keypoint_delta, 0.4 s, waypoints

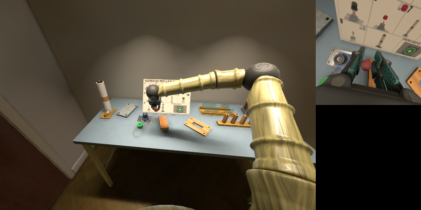R -13 475 684, 6 84 55, 99 0 -11, 28. Head -11 34. Camera 608, 0 56 83, 100 0 0

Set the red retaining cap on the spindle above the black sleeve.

R422510505504500498487500502
